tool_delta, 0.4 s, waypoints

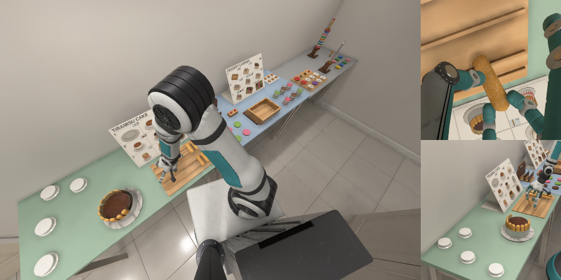R -262 798 330, -34 92 20, -78 -40 48, 39, tips 0 -25 145, 93 -31 143, 18 22 145, -19 21 145, -102 -33 139. Base. Camera 888, 0 84 54, 100 0 0

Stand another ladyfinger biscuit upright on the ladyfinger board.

R544538521455507490484t500501500i500500500m496498500r505498500l501500500 B500500500
